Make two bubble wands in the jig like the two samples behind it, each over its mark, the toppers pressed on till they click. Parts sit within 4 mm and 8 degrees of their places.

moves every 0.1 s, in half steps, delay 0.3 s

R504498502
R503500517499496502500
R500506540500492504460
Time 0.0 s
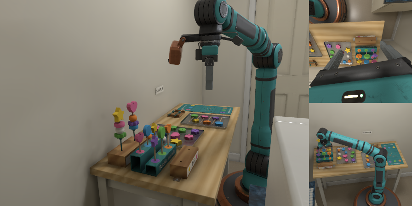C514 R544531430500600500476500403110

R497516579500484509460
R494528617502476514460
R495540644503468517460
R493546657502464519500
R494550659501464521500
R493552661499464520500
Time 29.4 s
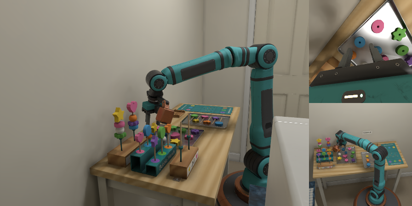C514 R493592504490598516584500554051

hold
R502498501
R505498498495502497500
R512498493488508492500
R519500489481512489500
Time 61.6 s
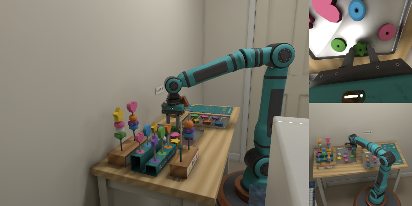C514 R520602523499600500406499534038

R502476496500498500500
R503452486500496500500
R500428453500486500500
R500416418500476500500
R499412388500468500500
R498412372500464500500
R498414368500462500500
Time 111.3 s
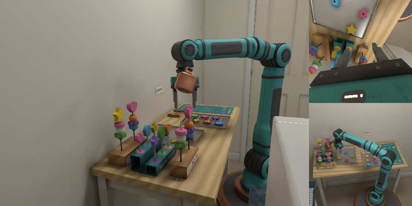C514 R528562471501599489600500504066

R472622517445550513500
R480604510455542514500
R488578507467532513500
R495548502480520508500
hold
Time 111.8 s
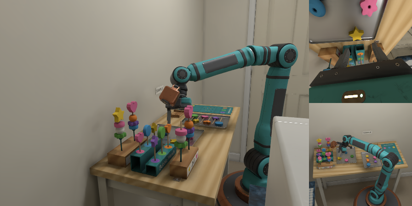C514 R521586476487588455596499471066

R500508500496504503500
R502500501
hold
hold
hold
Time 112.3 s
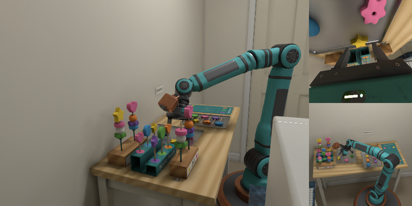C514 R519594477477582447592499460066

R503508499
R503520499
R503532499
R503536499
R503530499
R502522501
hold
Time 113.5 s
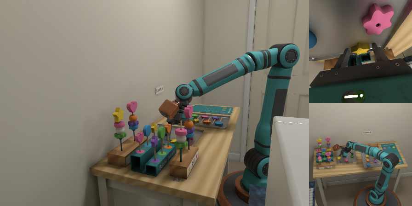C514 R520601477477582447592500460066

R503498499500500500493
R503498499500500500493
R502498501
hold
R502498501500500500493
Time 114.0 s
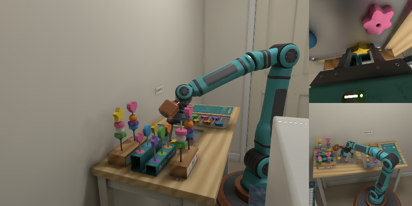C514 R520601477477582447592500460054

R502498501500500500504
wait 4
R502474501503498499500
R503446499507494499500
R506404496521480494500
R508372493534464490500
R510352485546452487500
R509346478553448488500
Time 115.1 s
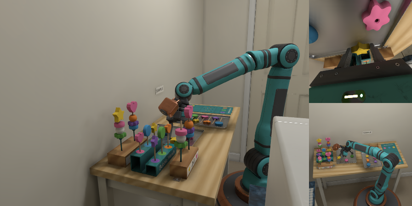C514 R520597477478583448592500461054

R507344468555446491500
R506344461555446496500
R504346451555446500500
R501350443556446503500
R499352433556446507500
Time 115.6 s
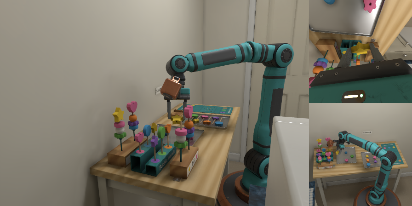C514 R521570473497596473600501491054

R496356425555444511500
R495360415554444517500
R494366406552444521500
R493376395550446524500
R490390384549446528500
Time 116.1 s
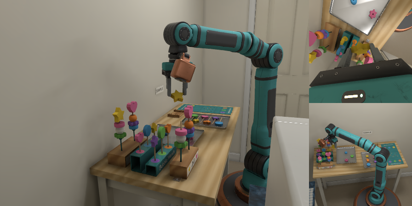C514 R520542461497600509596500528054

R488420370547446532500
R488456361545446535500
R488514370542444538500
R489566390540444542500
R488610423535444543500
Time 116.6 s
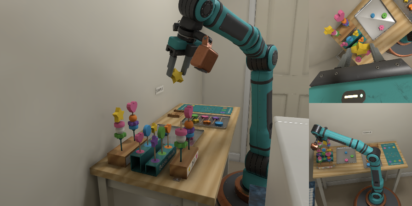C514 R517521440473589535580500560054

R490630448532446544500
R492620470524452538500
R497594483517462528500
R499558493
R501528498503488508500
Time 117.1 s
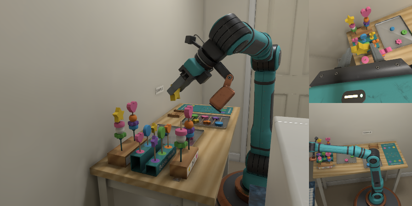C514 R514535422437566541554500584054

hold
hold
R504498502
hold
hold
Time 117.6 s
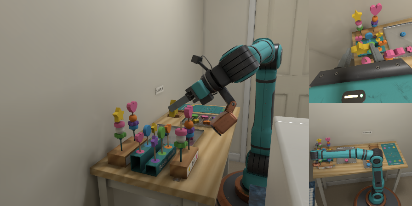C514 R513545420426557535542500591054

hold
hold
R503496504
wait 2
R516510499
R529522496498500499500
R538528494
R536524495
R525518499
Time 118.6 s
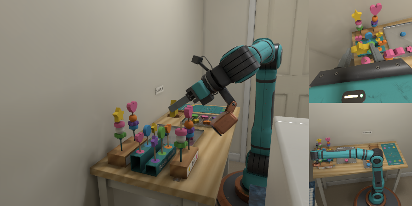C514 R514546421426558535542500591054

R516512499
R509510500
R504508500
R502510501
R500510500
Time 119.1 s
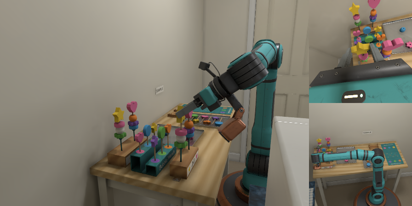C514 R519551419426558534542500591054

R501514498
R500514496
hold
R501504498
hold
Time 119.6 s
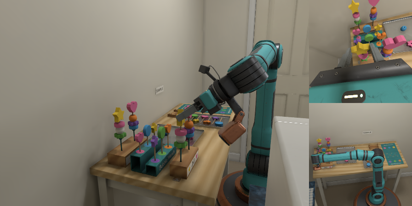C514 R519553419426558534542500591054

hold
R502502501
R500506500
R500510500
R500508500
R501506503
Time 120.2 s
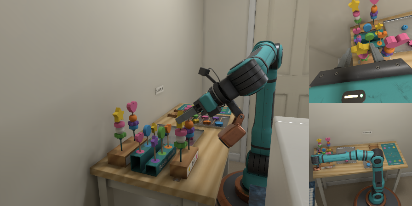C514 R518555419426558534542500591054

R501506503
R499506502
R499508502
hold
hold
R502504501499500497500
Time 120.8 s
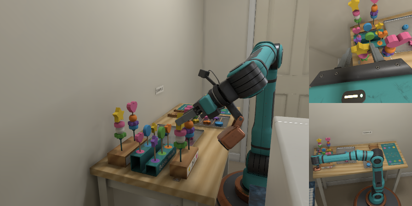C514 R518556419426558534542500591054

R503498499
R504492500
R504486500
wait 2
R504492502
hold
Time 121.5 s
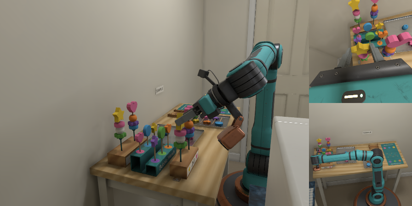C514 R518556418426558535542499591054

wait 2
R502500501
R501504498
R501506498
R503506499500500500510
R502502501500500500503
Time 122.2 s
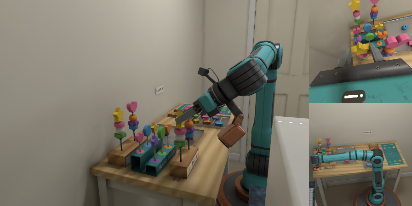C514 R518555418426558534542500591054

hold
hold
hold
hold
R504498502497500501514
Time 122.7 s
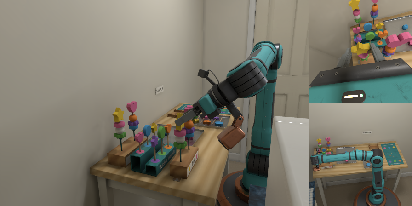C514 R518556418427558535542499591057

hold
hold
R504496502500500500500
hold
hold
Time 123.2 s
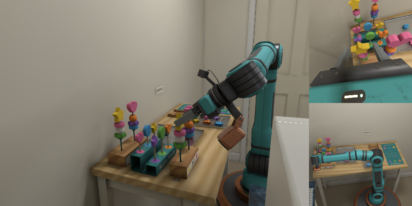C514 R518556418426558534542500591071

hold
R501498503
R499498502501500498500
hold
R497498501502500496500
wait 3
R504496502500500500493
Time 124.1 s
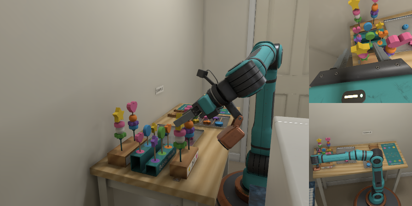C514 R517556418427559535542499591071

hold
R504496502500500500493
hold
R502498501500500500493
hold
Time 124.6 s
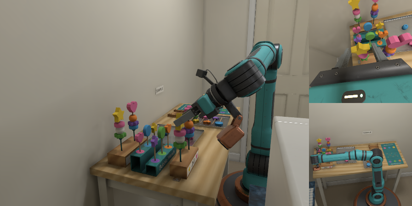C514 R517556418428560535542498591057

hold
R502498501500500500493
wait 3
R505496503499500502500
R507494503498500504500
R507492503
R507492503498500504500
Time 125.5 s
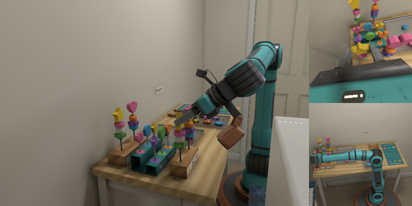C514 R517556418428560535542498591054

hold
R502496501
R502500501
R502502501499500502510
R502500501499500502503
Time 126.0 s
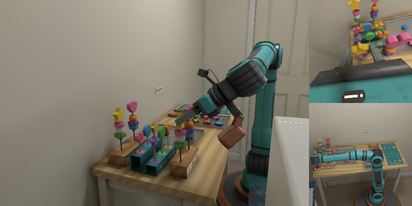C514 R518556418427559534542499591054

hold
hold
hold
hold
R503498504500500500514
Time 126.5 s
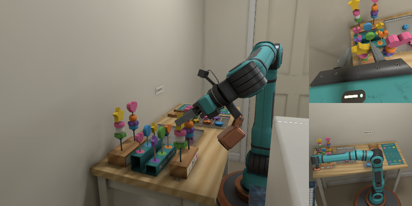C514 R518556418426558534542500591057

hold
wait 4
R516484494
R534470485
R556444476
R572422471
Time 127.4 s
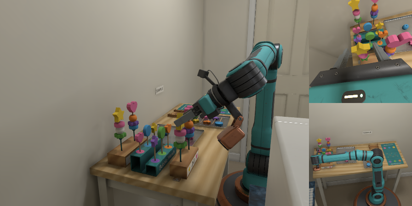C514 R518556418426558534542500591071

R579404470
R577398469
R566412474
R549434482
R530460488
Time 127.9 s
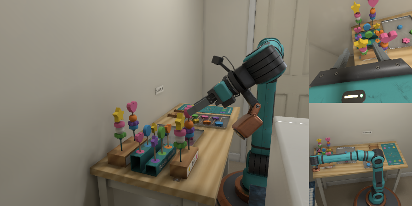C514 R529544413426558534542500591071

hold
hold
R504496502
hold
hold
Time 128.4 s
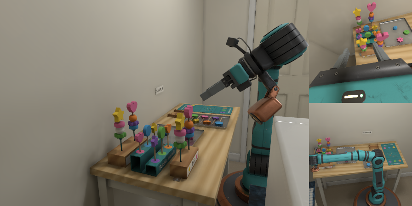C514 R536534410426558534542500591071

hold
hold
hold
hold
hold
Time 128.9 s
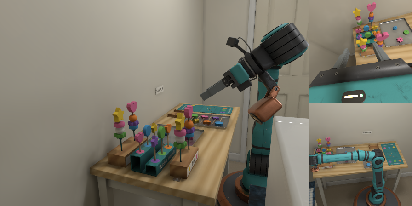C514 R536534410426558534542500591071

hold
hold
hold
hold
hold
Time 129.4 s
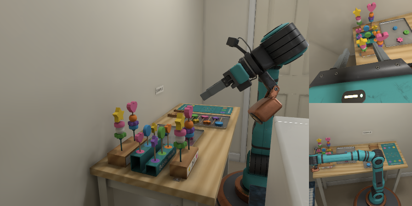C514 R536534410426558534542500591071

done
